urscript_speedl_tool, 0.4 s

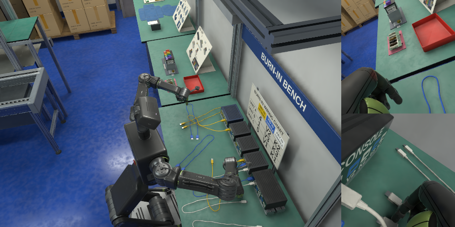R 290 1483 771, 10 99 1, 13 0 -99, 4, tips 15 31 125, 16 56 126, 6 44 68, -10 40 60, -21 40 55. L 4 1327 1446, 15 99 7, 37 1 -93, 11, tips 15 -28 125, 15 -66 125, 6 -43 74, -10 -40 66, -21 -39 60. Base. Camera 1498, -6 70 71, 100 8 0

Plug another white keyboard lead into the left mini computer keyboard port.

speedl(in_tool([0.019, 0.009, -0.035, 0.00, 0.00, -0.01]), a=5) # right
rq_move(255) # right
set_thumb([0.000, 0.000, 0.000]) # right
set_index([0.000, 0.000, 0.000]) # right
set_middle([0.000, 0.000, -0.008]) # right
set_ring([0.000, 0.003, -0.007]) # right
set_little([-0.001, 0.001, -0.005]) # right
speedl(in_tool([0.001, 0.001, 0.000, 0.00, 0.00, 0.00]), a=5) # left
rq_move(225) # left
set_thumb([0.000, 0.000, 0.000]) # left
set_index([0.000, 0.000, 0.000]) # left
set_middle([0.000, 0.000, 0.000]) # left
set_ring([0.000, 0.000, 0.000]) # left
set_little([0.000, 0.000, 0.000]) # left
set_base([0.000, 0.000, 0.000])
